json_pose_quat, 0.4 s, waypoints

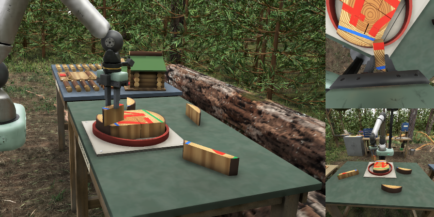R 439 -112 161, 0 -1 -100, 56 -83 1, 29. Base. Camera 170 -1289 497, 35 89 -28, 93 -36 4
{"arm": {"position": [0.439, -0.112, 0.161], "rotation": [0.003, 0.956, 0.292, 0.001], "gripper": 0.029}, "base": [0.000, 0.000, 0.000]}

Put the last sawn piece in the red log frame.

{"arm": {"position": [0.460, 0.035, 0.159], "rotation": [0.002, 0.997, 0.077, 0.000], "gripper": 0.019}}
